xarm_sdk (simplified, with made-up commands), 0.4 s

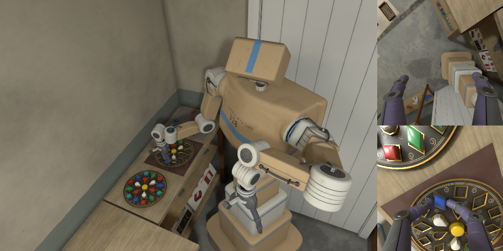R 332 -416 789, 0 1 -100, -1 -100 -1, 24, tips 0 -21 146, 0 20 147. L 313 265 1110, 0 0 -100, 0 -100 0, 126, tips 0 75 146, 0 -74 147. Base. Camera 662 647 2001, -33 -68 -66, -84 52 -12
right.set_servo_cartesian([332.1, -416.1, 788.7, -179.7, 0.1, -0.6])
right.set_gripper_position(163)
right.move_thumb(0.0, -20.7, 145.8)
right.move_index(0.0, 20.1, 146.6)
left.set_servo_cartesian([312.7, 264.6, 1109.9, 179.9, 0.1, 0.1])
left.set_gripper_position(850)
left.move_thumb(0.0, 74.6, 146.0)
left.move_index(0.0, -74.0, 146.6)
base.move(0.0, 0.0, 0.0)

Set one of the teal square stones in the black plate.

right.set_servo_cartesian([328.2, -422.0, 814.6, -179.7, 0.2, 2.3])
right.set_gripper_position(174)
right.move_thumb(0.0, -21.6, 145.8)
right.move_index(0.0, 20.0, 146.6)
left.set_servo_cartesian([312.6, 264.6, 1109.9, 179.9, 0.0, 0.1])
